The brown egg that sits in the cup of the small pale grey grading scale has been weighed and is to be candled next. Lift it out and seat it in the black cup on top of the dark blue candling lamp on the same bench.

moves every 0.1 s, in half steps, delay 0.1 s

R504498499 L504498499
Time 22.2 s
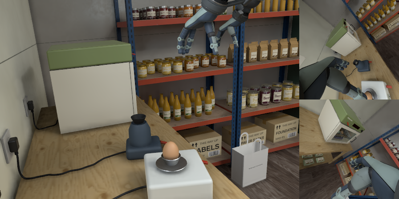C516 R579522531501600500434500575080t513490603i518589604m503590605r489590602e662474513 L530514432500600500567500426081t513510603i518411604m503411605r489410602e604465431

hold
Li501500500r500509501
Lm501500500r500536496
Li502500500m502500500r502553473
Lr502543457
Lr502519463
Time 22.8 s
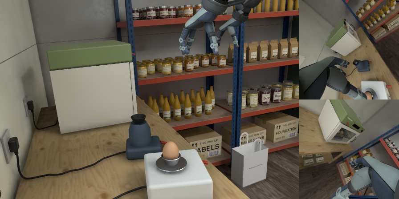C516 R579522531501600500434500575080t513490603i518589604m503590605r489590602e662474513 L530514432500600500567500426081t513510603i520411604m505411605r491464577e604465431

hold
Lr500501494
Lr500500496
L501502498500498500500
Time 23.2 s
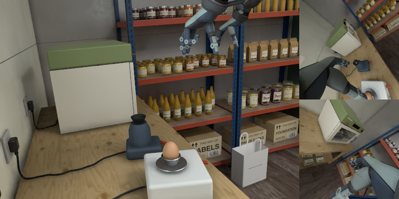C516 R579522531501600500434500575080t513490603i518589604m503590605r489590602e662474513 L530514432500600500567500426081t513511603i520411604m505411605r491467558e604465431

L495508494500496500500t500499500i500501500m500501500r500499498
L484518489500492500500
R502500501 L474530482500486500500t500498501i500502501m500503500
L465544475499480502500m500502500
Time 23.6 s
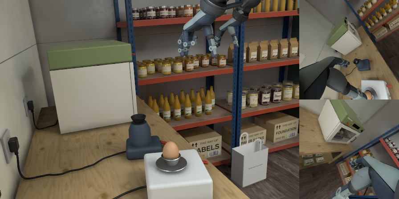C516 R579522531501600500434500575080t513490603i518589604m503590605r489590602e662474513 L526518429500600500572500430081t513509603i520412605m505412605r491466556e600466432

L456556471499476502500t500497501i500502501m500503500
L451566467500474500500
R504498499 L451574467500470500500m500501500
L453578468499470502500t500498500i500502500m500502500
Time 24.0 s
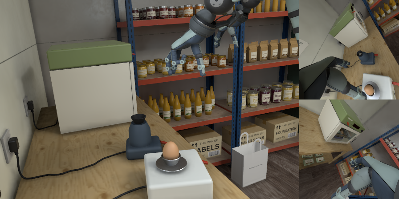C516 R579522531501600500434500575080t513490603i518589604m503590605r489590602e662474513 L515533422500600500584500446080t513507604i520414605m505414605r491466556e590469435

L458582471499470502500t500495501i500501500m500502500
L465584477500470500500t500484502i500505501m500508500r500500498
L472584482500472500500t500498500i500501500m500502500r501500500e446534522
L483574487499476502500t500499500i500502500m500502500e454534524
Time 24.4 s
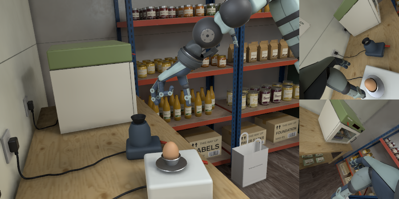C516 R579522531501600500434500575080t513490603i518589604m503590605r489590602e662474513 L506550417500600500593500464066t513498606i520418606m505419605r491466555e578475438

L492562491499480502500t500494500i500505500m500504500r500500499
L497544495500486500500t500503499i500499499m501500500r499500500
L502528499500490500500t500502499i500499499m501500500
L504514499t500506499m500498500r500500501
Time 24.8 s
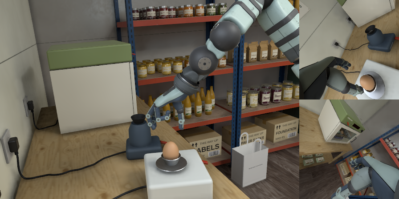C516 R579522531501600500434501575080t513490603i518589604m503590605r489590602e663474513 L504563416500600500597500477065t513498605i520419606m506421605r491466555e573480441

hold
hold
Lm500499500
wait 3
L506496502
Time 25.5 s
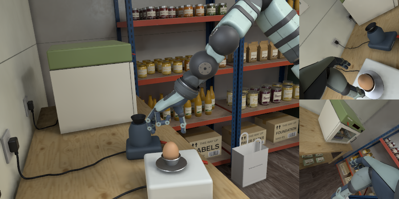C516 R579522531501600500434500575080t513490603i518589604m503590605r489590602e662474513 L504564416500600500598500478070t513502605i520419605m506419605r492466556e572480441

hold
hold
hold
L502504499
L503514497
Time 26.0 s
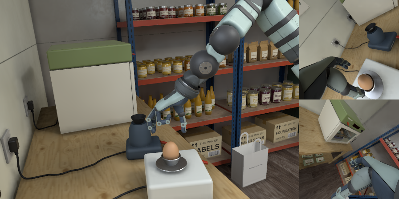C516 R579522531501600500434500575080t513490603i518589604m503590605r489590602e662474513 L504564416500600500598500478070t513502605i520419605m506419605r492466556e572480441

L503526497
L501536496t500499500i500503500m500502500
L502544494t500498500m500501500
L503544497t500495501i500503501m500503500r500500499
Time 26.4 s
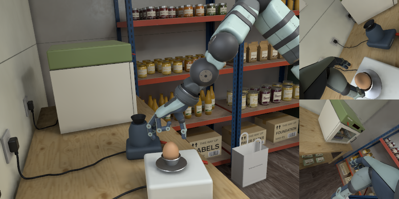C516 R579522531501600500434500575080t513490603i518589604m503590605r489590602e662474513 L504571415500600500598500478068t513501605i520420605m505420605r492466556e568483440

L502536499t500499500i500502500m500501500r500500499
L502526499t500497500i500505500m500504500r500500501
L504518499m500505500r500500501
L504512499t500497500i500505500m500505500
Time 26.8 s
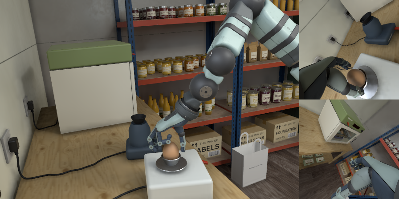C516 R579522531501600500434501575080t513490603i518589604m503590605r489590602e662474513 L504579415500600500598500478061t513498605i520425605m505423605r492466556e564486439

Lt500497500i500505500m500505500
L502500501i500505500m500505500
Lt500497500i500505500m500505500
Li500505500m500505500
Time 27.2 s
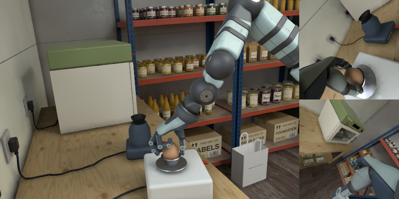C516 R579522531501600500434500575080t513490603i518589604m503590605r489590602e662474513 L504580415500600500598500478052t513495605i520431605m505430605r492466556e564487439

Lt500497500i500505500m500505500
Lt500497500i500505500m500505500
Lt500497500i500505500m500505500
Lt500501500i501500500m500505500
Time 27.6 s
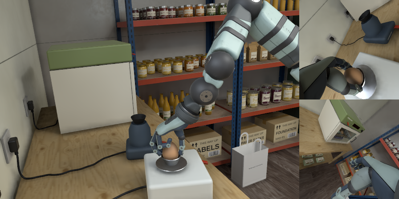C516 R579522531501600500434500575080t513490603i518589604m503590605r489590602e662474513 L504580415500600500598500478043t513492605i520437605m505436605r492466556e564487439

Li500499500m500505500
Lt500499500i500501500m500501500
Lt500493499i500504499m500501499r500500499
Lt500489499i500505499m500502499r500500497
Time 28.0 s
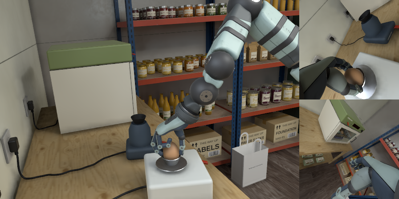C516 R579522531501600500434500575080t513490603i518589604m503590605r489590602e662474513 L504580415500600500598500478042t513493605i520437605m505438605r492466556e564487439

Lt500491500m500503499
L502490499t500491500i499506500m500506499r500500497
L502480499
L504470501t501491499r500500498
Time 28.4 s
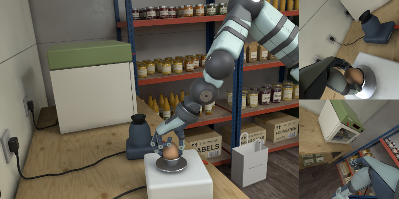C516 R579522531501600500434501575080t513490603i518589604m503590605r489590602e662474513 L504579415500600500598500478041t512491605i520438605m505439605r492466552e565486439

L503462503t501490499r500500498
L500450506500502500500
L496440515500506500500m500504499r500500498
L488434536500510500500
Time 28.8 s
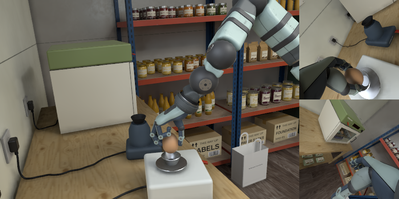C516 R579522531501600500434500575080t513490603i518589604m503590605r489590602e663474513 L503570416500600500597500477040t513492605i520438606m505439605r492466550e570481440

L479436558500512500500
L472448575500510500500r500499498e517500534
L467460584500510500500e508508536
L466472588500512500500
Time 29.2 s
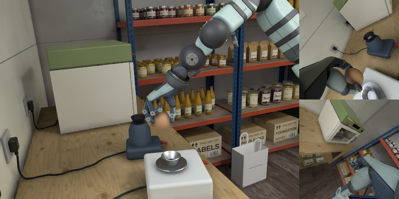C516 R579522531501600500434500575080t513490603i518589604m503590605r489590602e662474513 L497557432500600500595500468040t513492605i520438606m505439606r492465548e575480447

L464478589499512502500
L464484589499512502500r500499499
L466488590502512501500
L467496586502512501500
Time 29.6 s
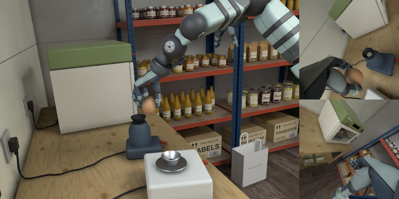C516 R579522531501600500434500575080t513490603i518589604m503590605r489590602e662474513 L489554450500600500592500460040t513492605i520438606m505439606r492465547e573484451

L466500582499510502500
L474504569500508500500
L483506553500508500500
L489508532
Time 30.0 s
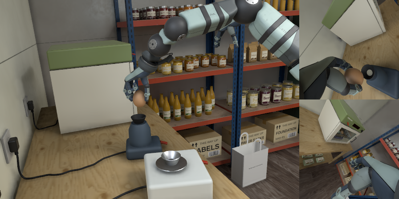C516 R579522531501600500434501575080t513490603i518589604m503590605r489590602e663474513 L482554467501600500589499454040t513492605i520438606m505439606r492464546e569489453

L496510515501502502500
L502504507
hold
hold
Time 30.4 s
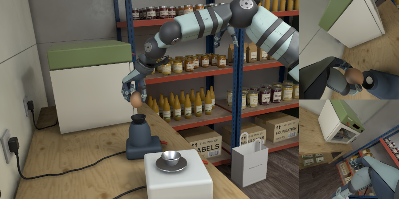C516 R579522531501600500434500575080t513490603i518589604m503590605r489590602e663473513 L481556471500600500588500452040t513492605i520438606m505439606r492464546e568490454

hold
L502504501
L502514501
L502526501
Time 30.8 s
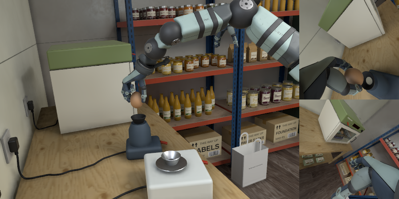C516 R579522531501600500434500575080t513490603i518589604m503590605r489590602e663474513 L480559471500600500588501452040t513492605i520438606m505439606r492464546e567491454

L501536502
L503540503
L504538501e487526515
L504526501
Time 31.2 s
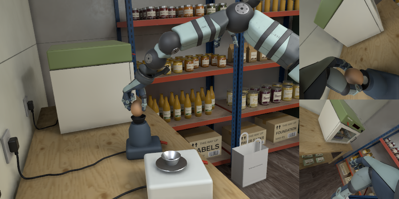C516 R579522531501600500434501575080t513490603i518589604m503590605r489590602e663474513 L480568471500600500588500452040t513492605i520438606m505439606r492464546e565495457

L504518501
L504512499
L504508499
L502504499
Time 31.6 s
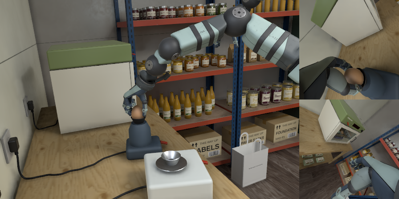C516 R579522531501600500434500575080t513490603i518589604m503590605r489590602e663473513 L480570472499600500588501452040t513492605i520438606m505439606r492464546e565497458

hold
hold
hold
L502500499t500492500i500503499m500503499
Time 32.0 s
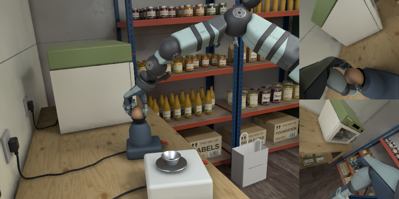C516 R579522531501600500434500575080t513490603i518589604m503590605r489590602e662474513 L480570472499600500588501452041t513493605i520439606m505440605r492464546e565497458

Lt500497500i500501500m500501500
L500500500t499500500i500499500m500499500
Lt499500500
Lt500499500i500498500m500498500
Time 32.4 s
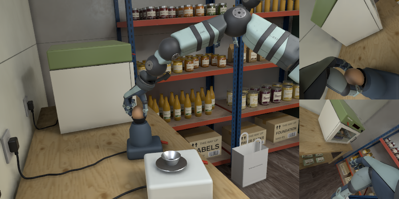C516 R579522531501600500434501575080t513490603i518589604m503590605r489590602e662474513 L480570472500600500588500452044t513495604i520438606m506439605r492464546e564497458

Lt501500500i500498500m500498500
Lt501501500i500496500m500496500
Lt500504500i500492500m500491500r500501503
Lt500508500i500488500m500487500r500502505
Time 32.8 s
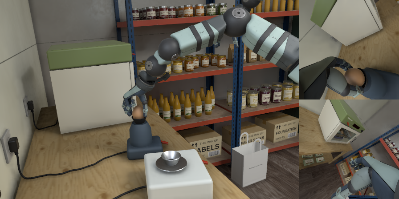C516 R579522531501600500434500575080t513490603i518589604m503590605r489590602e662474513 L480570472500600500588501452054t513499604i520432606m506432605r492465548e565497458

Li500490500m500489500r500502506
Lt500502500r500501505
Lt500498500r500500504
Lt499496500
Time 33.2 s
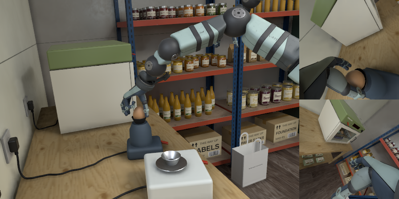C516 R579522531501600500434500575080t513490603i518589604m503590605r489590602e662474513 L480570472500600500588501452066t513502604i520424606m506424605r492467554e565497458

Lt499497500
Lt500497500
Lt500498500
L504496499t500501500i500497500m500497500
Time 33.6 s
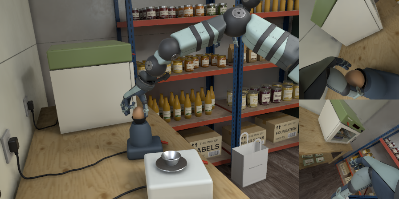C516 R579522531501600500434500575080t513490603i518589604m503590605r489590602e663474513 L480570472500600500588501452063t513499604i520424606m506423605r492466555e565497458

L504488499t500506500i500493500m500493500
L504478499t500509500i500491500m500491500
L504466499t500510499i500493500m500490500
L505456497i500494499
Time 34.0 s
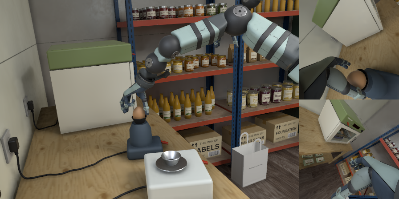C516 R579522531501600500434501575080t513490603i518589604m503590605r489590602e663474513 L480565472500600500588500452081t513509604i520413605m506412606r492466555e566495457

L509438496
L514426496
L518426495
L521438493
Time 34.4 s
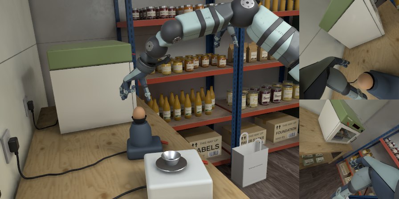C516 R579522531501600500434500575080t513490603i518589604m503590605r489590602e663474513 L483550470499600500588501452081t513511603i520411604m506411606r492466555e570488454

L518456495
L514474496
L509488498
L504496499
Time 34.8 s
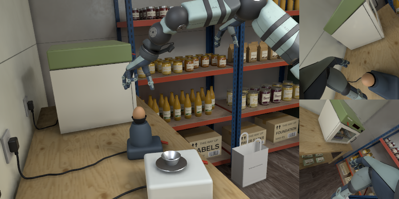C516 R579522531501600500434501575080t513490603i518589604m503590605r489590602e662474513 L485545470499600500588501452081t513511603i520411604m506411606r492466555e573485453

hold
hold
hold
hold
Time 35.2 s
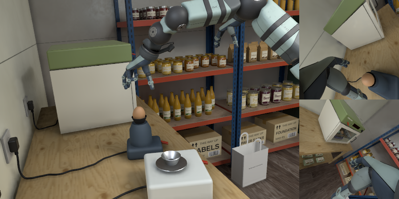C516 R579522531501600500434500575080t513490603i518589604m503590605r489590602e662474513 L485545470500600500588501452081t513511603i520411604m506411606r492466555e573485453

hold
hold
hold
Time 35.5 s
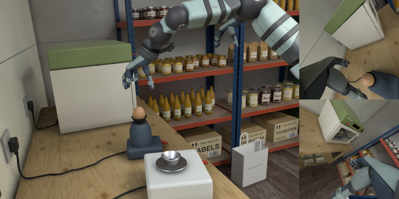C516 R579522531501600500434500575080t513490603i518589604m503590605r489590602e662474513 L485545470500600500588501452081t513511603i520411604m506411606r492466555e573485453

hold
hold
hold
hold
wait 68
done
